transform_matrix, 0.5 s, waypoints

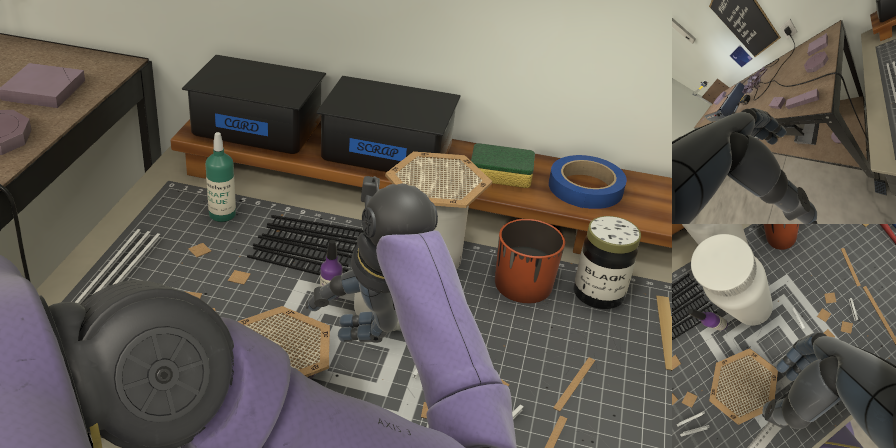R 322 -536 900, 52 56 -65, -23 -64 -73, 39, tips 17 12 106, 26 67 106, 7 67 106. L 509 -6 1053, 0 0 -100, -100 0 0, 83, tips 17 11 104, 26 -92 107, 7 -92 107. Camera -373 -161 1598, 72 -38 -58, -46 -89 2
right matrix: 0.826 -0.229 0.515 0.322 -0.526 -0.640 0.560 -0.536 0.202 -0.734 -0.649 0.900; gripper: 0.039; thumb: 0.017 0.012 0.106; index: 0.026 0.067 0.106; middle: 0.007 0.067 0.106
left matrix: 0.001 -1.000 -0.002 0.509 -1.000 -0.001 0.002 -0.006 -0.002 0.002 -1.000 1.053; gripper: 0.083; thumb: 0.017 0.011 0.104; index: 0.026 -0.092 0.107; middle: 0.007 -0.092 0.107

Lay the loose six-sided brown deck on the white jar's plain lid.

right matrix: 0.534 -0.483 0.694 0.323 -0.845 -0.306 0.438 -0.538 0.001 -0.820 -0.572 0.850; gripper: 0.040; thumb: 0.017 0.012 0.105; index: 0.026 0.068 0.106; middle: 0.007 0.068 0.106
left matrix: 0.001 -1.000 -0.001 0.509 -1.000 -0.001 0.001 -0.006 -0.001 0.001 -1.000 1.053
